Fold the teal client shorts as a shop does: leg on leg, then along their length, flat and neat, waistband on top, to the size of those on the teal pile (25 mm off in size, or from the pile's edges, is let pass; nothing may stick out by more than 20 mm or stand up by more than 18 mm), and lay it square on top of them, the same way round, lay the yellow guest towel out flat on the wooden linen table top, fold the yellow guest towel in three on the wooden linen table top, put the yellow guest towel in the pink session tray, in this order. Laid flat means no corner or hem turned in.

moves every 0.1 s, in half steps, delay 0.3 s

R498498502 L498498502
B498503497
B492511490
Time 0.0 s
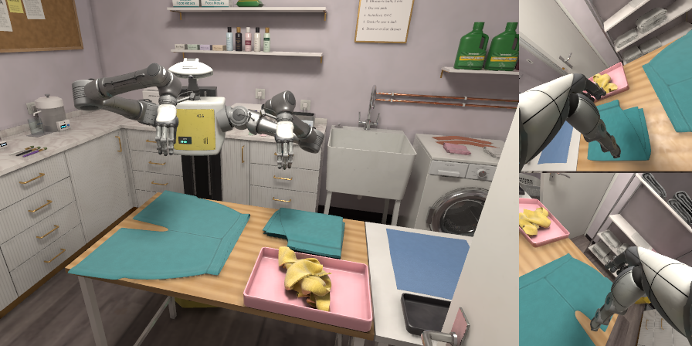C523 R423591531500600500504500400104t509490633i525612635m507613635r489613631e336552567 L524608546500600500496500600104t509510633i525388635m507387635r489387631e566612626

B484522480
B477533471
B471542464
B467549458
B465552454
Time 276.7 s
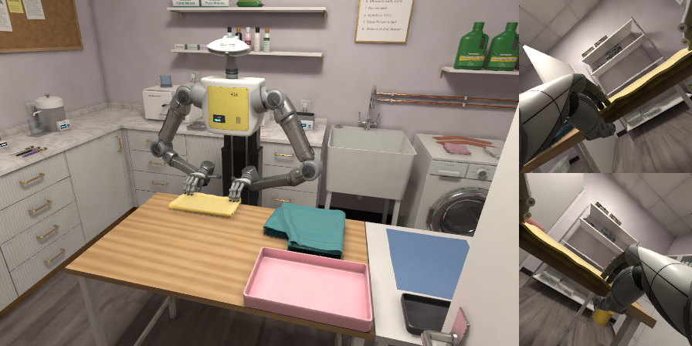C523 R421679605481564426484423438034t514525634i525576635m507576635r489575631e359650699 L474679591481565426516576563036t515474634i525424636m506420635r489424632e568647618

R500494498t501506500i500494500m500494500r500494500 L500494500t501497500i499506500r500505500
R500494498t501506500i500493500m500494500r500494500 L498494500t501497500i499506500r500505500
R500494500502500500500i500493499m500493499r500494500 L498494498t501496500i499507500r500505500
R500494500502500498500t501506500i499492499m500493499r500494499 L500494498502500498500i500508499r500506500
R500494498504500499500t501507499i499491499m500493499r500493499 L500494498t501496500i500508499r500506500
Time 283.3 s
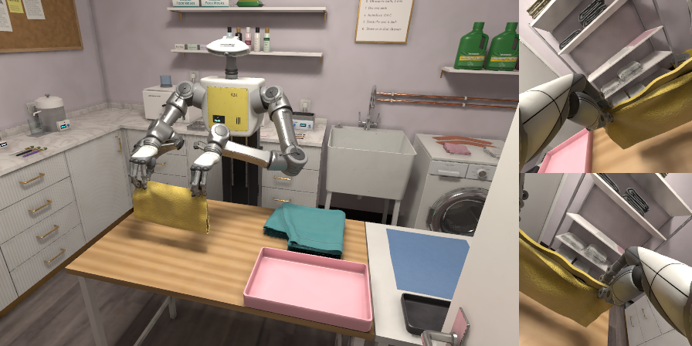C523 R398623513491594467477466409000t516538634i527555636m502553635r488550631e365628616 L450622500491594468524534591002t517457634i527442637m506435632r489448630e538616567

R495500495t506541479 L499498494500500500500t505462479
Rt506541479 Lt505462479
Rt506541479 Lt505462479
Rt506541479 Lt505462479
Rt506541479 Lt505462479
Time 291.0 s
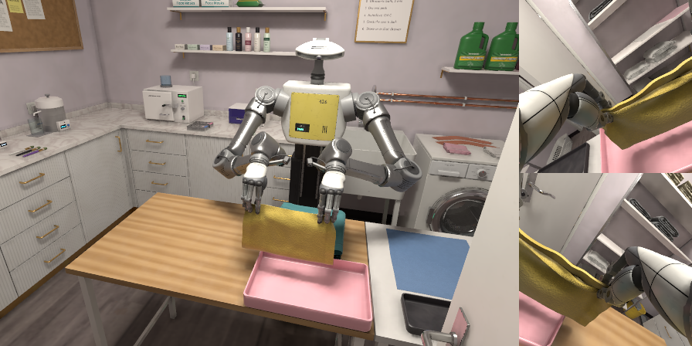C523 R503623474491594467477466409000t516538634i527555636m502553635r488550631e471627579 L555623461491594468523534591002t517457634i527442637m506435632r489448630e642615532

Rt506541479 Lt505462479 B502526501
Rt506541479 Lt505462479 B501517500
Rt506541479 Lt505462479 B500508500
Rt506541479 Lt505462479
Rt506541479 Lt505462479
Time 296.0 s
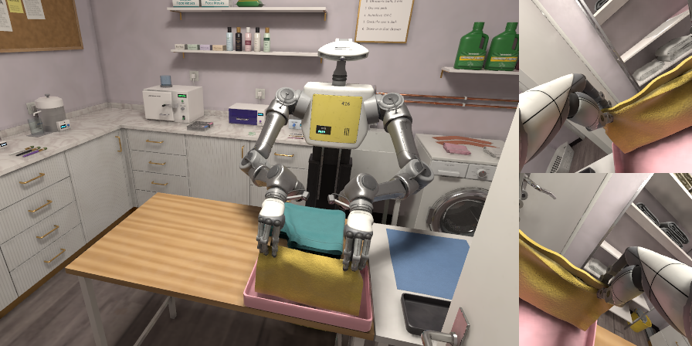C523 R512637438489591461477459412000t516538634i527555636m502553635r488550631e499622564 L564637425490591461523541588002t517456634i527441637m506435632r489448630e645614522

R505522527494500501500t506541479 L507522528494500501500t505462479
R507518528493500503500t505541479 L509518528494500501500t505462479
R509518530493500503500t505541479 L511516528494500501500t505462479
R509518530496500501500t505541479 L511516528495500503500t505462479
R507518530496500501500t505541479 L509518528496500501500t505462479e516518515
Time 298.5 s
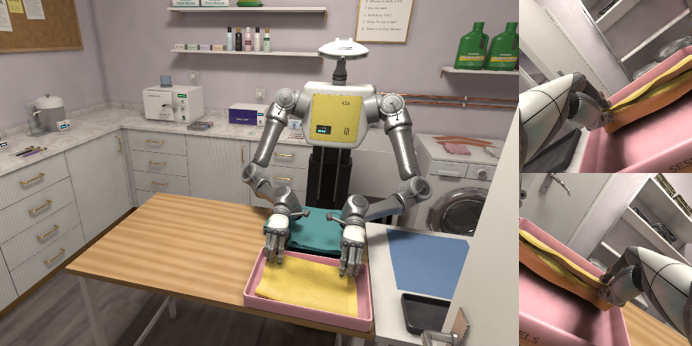C523 R518662463487586450478449417000t516538634i527555636m502553635r488550631e499645590 L571662449487585450521552583002t517456634i528441637m507435633r489448630e659636541

R501502504t505541479 L503500505502500498500t505462479
R502506509502498500500t505541479 L504504509504500499500t505462479
R502510511504498499500t505541479 L504508511504500499500t505462479
R502510511504500499500t505541479 L506510513504500499500t505462479
R504512513504500499500t505541479 L505510515507500497500t505462479
R504512513507500497500t505541479 L506512513509500498500t505462479
R502512511509500498500t505541479 L504512513509500498500t505462479
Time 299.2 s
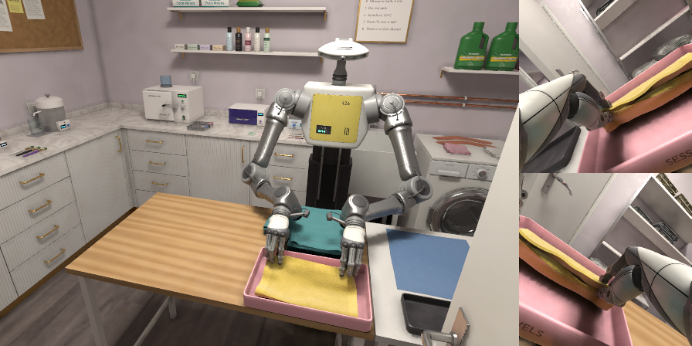C523 R519663464487587452479450416000t516538634i527555636m502553635r488550631e499645591 L571663450487587452522550584002t517456634i528441637m507435633r489448630e659637541

R502510509511500498500t505541479 L504512513511500498500t505462479
R501508508509500498500t505541479 L504508511509500498500t505462479
R501504506507500497500t506541479 L503504507507500497500t505462479
Rt506541479 L501500504t505462479
Rt506541479 Lt505462479
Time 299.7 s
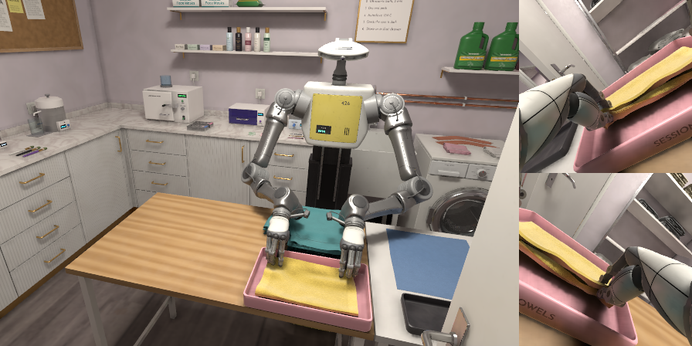C523 R520667466489590458478457413000t516538634i527555636m502553635r488550631e499645591 L572668454489591459522542588002t517456634i527441637m507435632r489448630e660637542

Rt506541479 Lt505462479
Rt506541479 Lt505462479
Rt505539481i492476488m503488494r500502500 Lt505463480i491528487r500499500
R499498504502500502500t502525490i496489494m504498497r500505500 L502498502t502478489i495515493m500498500r500492501
Rt499501498i499510500m502513500r500515501 Lt499503498i498494499m500492502r500484502
Rt498487500i499518499m500524501r500527502 Lt497518500i499484499m500490503r500481501
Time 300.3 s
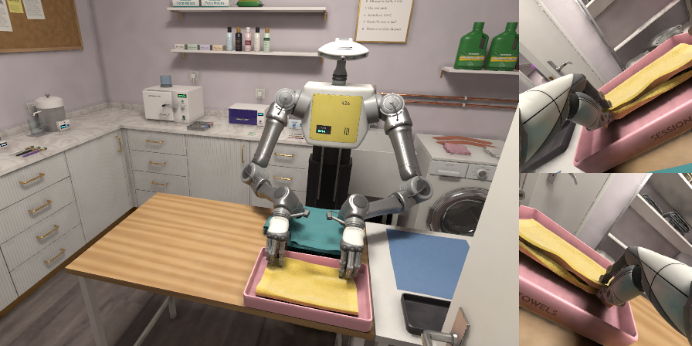C523 R520668467490591460477459412000t516538634i527555636m502553635r488550631e499645591 L572668454490592461523540589002t517456634i527441637m507435632r489448630e660637541

R500498502502500500500t498485500i498519499m500519499r500521501 Lt497520501i499480500m500491503
Rt497484500i498516498m500512499r500511499 Lt497519501i498486498m500495501r500489500
R502496502504500499500t499495500i499506500m500503499 L502496502502500498500t499506500i498496499m500499500
R502494502504500499500 L501494504504500499500i499502499
R501492504504500499500t500502501i501498501m500499501 L501494504506500499500t500498500r500499500
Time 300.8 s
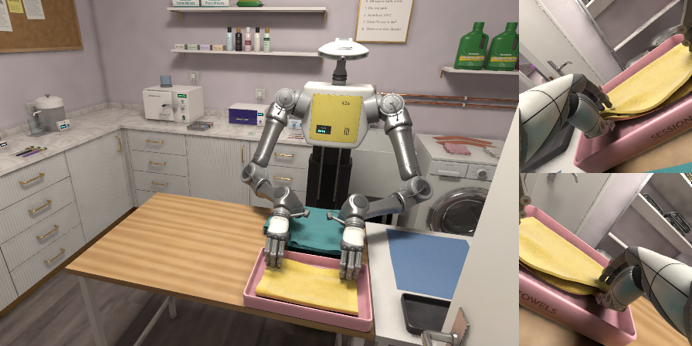C523 R519668467489592461478460411035t514525634i525576635m507576635r488576632e498645591 L572668454490592461523540589036t514475634i526422636m507424636r489427631e660637541

R503492507507500497500t500502500 L501492504506500499500
R503490507509500498500i500499500m500499500 L501490504509500498500t500499500
R503488505511500498500 L501488506509500498500
R501488506511500498500 L501488508509500498500
R501486508509500498500 L502486509509500498500
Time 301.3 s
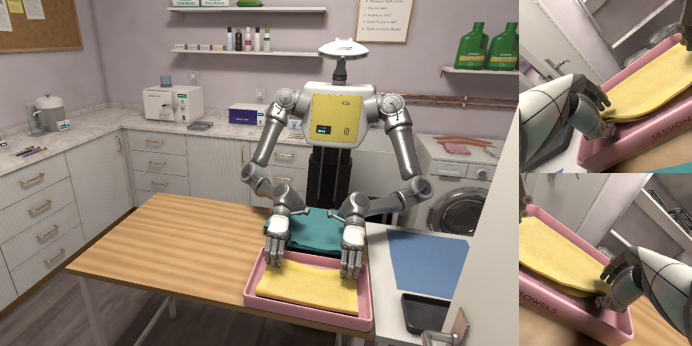C523 R520667468491594467477465409035t514525634i525576635m506576636r488576631e498643589 L573667455491594466523535591035t514475634i525424635m507424635r489423631e660635540

R502486511509500498500 L502484509511500498500
R502484511509500498500e488486486 L502482511511500498500
R502480511509500498500 L504480511509500496500e501482482
R504476511509500498500 L504478513509500498500
R504474511511500498500 L504474511509500498500
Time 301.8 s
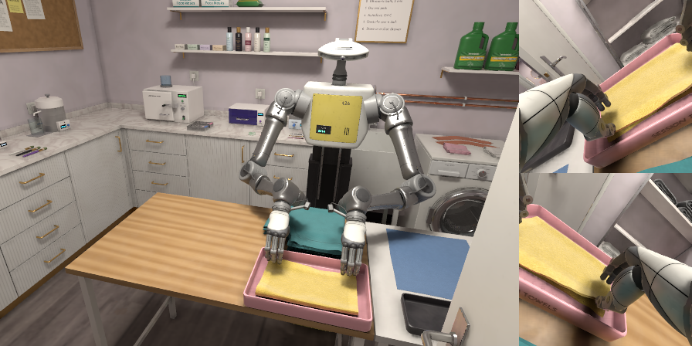C523 R520665470493596474476473407034t514526634i525576635m506576635r488576631e497642587 L573664457493596474524527593035t514475634i525424635m507424635r489423631e660633538

R504470511511500498500 L502470511509500498500
R504466511509500498500 L502468511509500498500
R502466511507500497500 L502466511509500498500
R501468508506500499500 L502466509507500497500
R503470507506500499500 L501470508504500499500
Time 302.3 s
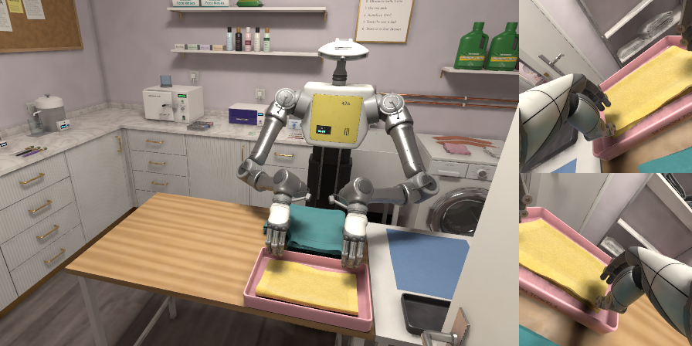C523 R521657473495598483476482405034t514526634i525576635m506576635r488576631e494638583 L574658460495598482524519595035t514475634i525424635m507424635r489423631e661629534

R503474505 L501476506504500499500
R501480504 L501480504
R499486504 L502484502
R500492502
hold
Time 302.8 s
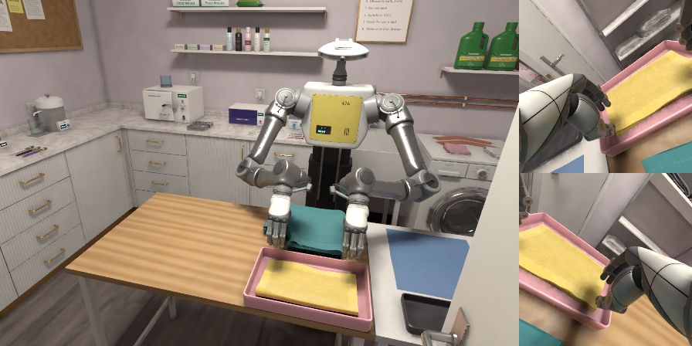C523 R522651474496599486476486404034t514526634i525576635m506576635r488576631e493635581 L574651462497599486525514596035t514475634i525424635m507424635r489423631e660626531

hold
R499494506t500499500i500501500m500501500r500502500 L502494502t500501500i500499500m500498500r500499500
R496488509t499495500i500505500m500505500r500505500 L505488505t499504500i500495500m500495500r500495500
R492484513t499492500i500508500m500508500r500508500 L509482508498500502500t499508500i500492500m500492500r500492500
R489480516498500502500t498490500i500510500m500511500r500510500 L512480510t498510500i500490500m500490500r500490500
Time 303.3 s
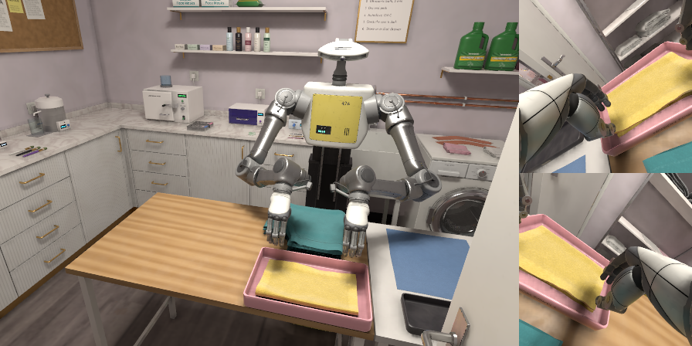C523 R521650474496599486475486404034t514525634i525576635m506576635r488576631e493635580 L575650462497599487525514596035t514475634i525424635m507424635r489423631e660626531

R486474522t498489500i500511500m500511500r500511500 L514474513496500501500t498511500i500489500m500489500r500489500
R483470525496500501500t498489500i500511500m500511500r500511500 L518470513t498511500i500489500m500489500r500489500e519490495
R480466529t498489500i500511500m500511500r500511500 L521466516496500499500t498511500i500489500m500489500r500489500
R478464532496500499500t498489500i500511500m500511500r500511500 L525464517496500501500t498511500i500489500m500489500r500489500
R475464536496500501500t498489500i500511500m500511500r500511500 L527466519496500501500t498511500i500489500m500489500r500489500
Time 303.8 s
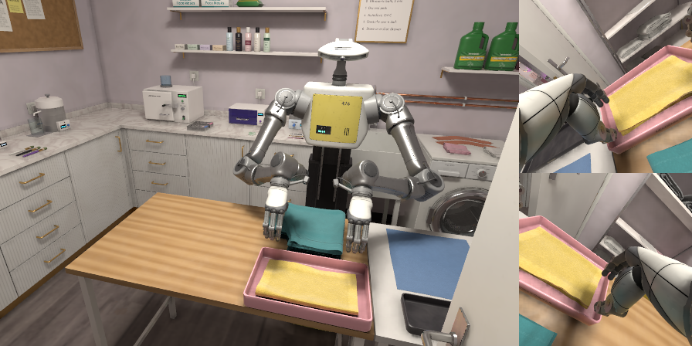C523 R519645478495599485476484404060t512513634i525589635m506589635r488589631e491635582 L577645464496599484524516596060t512487634i525411635m507411635r489410631e663625531

R473466538496500501500t498489500i500511500m500511500r500511500e469492523 L529468520496500501500t498511500i500489500m500489500r500489500
R473468536496500501500t498489499i500509500m500511500r500511500 L531470520496500501500t498511499m500489500r500489500
R471472537496500501500m500508500 L533472520496500501500i500495500
R472476540496500501500i500503499 L533474518496500501500i500496499
R472474540496500501500 L535474521496500501500
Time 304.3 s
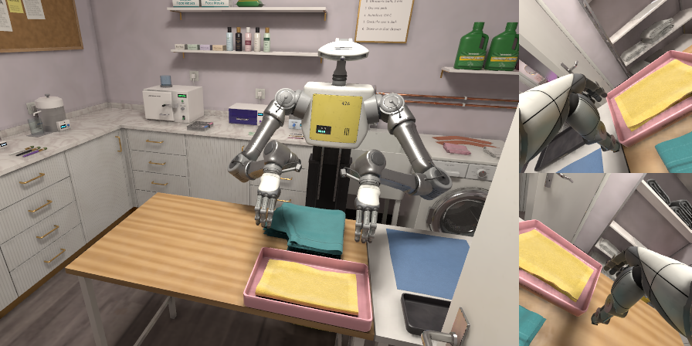C523 R511635487495598480476479405099t509494634i525609636m507608635r488609632e482634589 L585636468495598480524521595099t509507634i525391635m507391636r489391632e671624532

R470476539496500501500 L537476521496500501500
R470476539496500501500 L537476521496500501500i500497499
R470476539496500501500 L539476519496500501500
R470476539496500501500 L539478521494500501500
R470480541496500501500 L543480522e543490512
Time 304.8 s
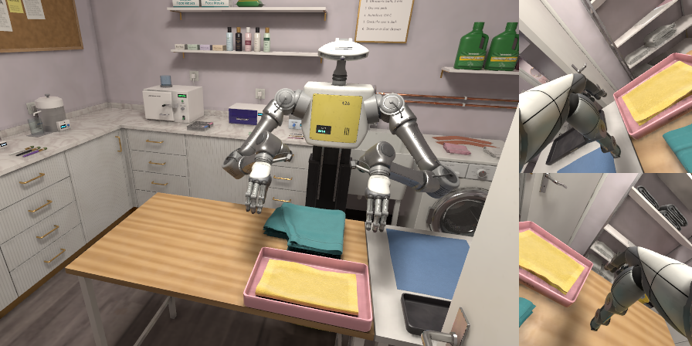C523 R504630496494597476476475406104t509490633i525608636m507613635r488613632e477634596 L593630473493597476524525594104t509510633i525392636m507388635r489387632e679623535

R468480543495500503500 L543478522496500499500
R468480543495500503500 L545480523496500501500
R468480543496500501500 L545482523496500501500
R468482543496500501500 L547482521494500501500
R465484544496502501500 L549484523494500501500
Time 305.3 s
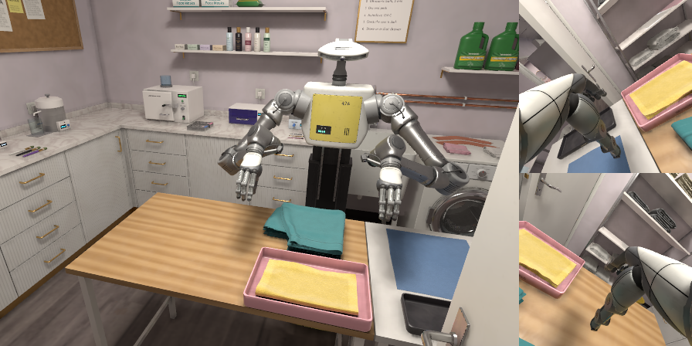C523 R495624507492595471477470407104t509490633i525608636m507613635r488613632e469634609 L605624478492595471524530592104t509510633i525390636m507388635r489387632e692622540

R467486545496502501500 L549486523496500501500
R468486543496500501500e478490553 L549488521496500501500
R470490539496500501500 L545490521496500501500
R471492535496500501500 L541492520496500499500
R478494531 L534494516
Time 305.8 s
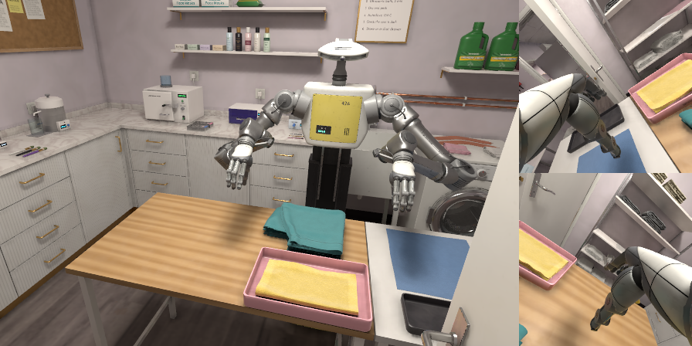C523 R486620518492594467477466409104t509490633i525608636m507613635r488613632e463632622 L617620484491594466524535591104t509510633i525390636m507388635r489387632e704620549

R481494525498500502500 L528496513498500500500
R486496520 L523498508498500502500
R489498514 L517498507
hold
R499500504
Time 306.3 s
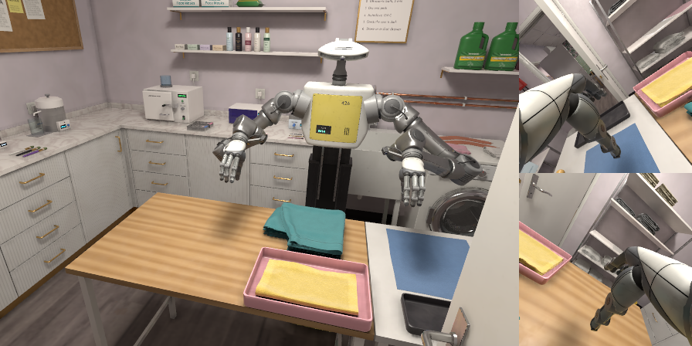C523 R480619525491593464477463410104t509490633i525608636m507613635r488613632e461631632 L625619487490593464524537590104t509510633i525390636m507388635r489387632e713618556

hold
L502498502
hold
L502498502
hold
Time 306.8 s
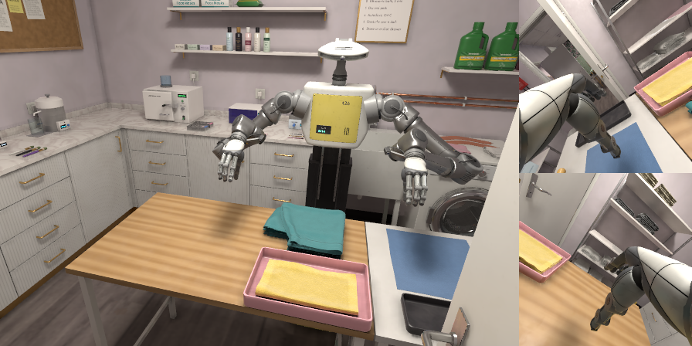C523 R479619526491593465477463410104t509490633i525608636m507613635r488613632e461631634 L626619488490593464524538590104t509510633i525390636m507388635r489387632e714618557

R502498502
hold
hold
hold
hold
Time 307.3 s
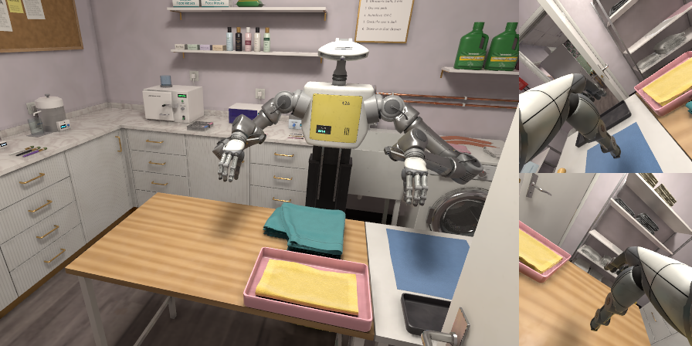C523 R479619526491593465477463410104t509490633i525608636m507613635r488613632e461631634 L627619488490593464524537590104t509510633i525390636m507388635r489387632e714618557

hold
hold
hold
hold
hold
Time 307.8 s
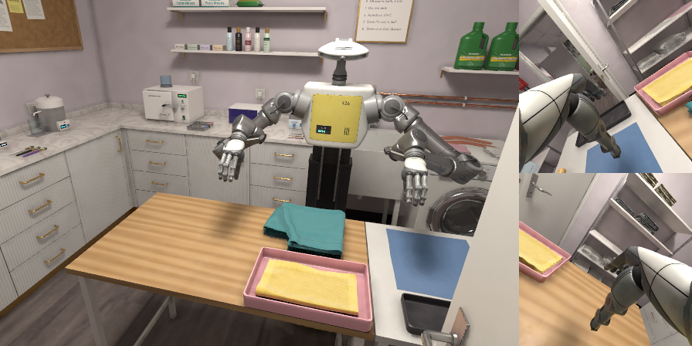C523 R479619526491593465477463410104t509490633i525608636m507613635r488613632e461631633 L627619488490593464524538590104t509510633i525390636m507388635r489387632e714618557

done
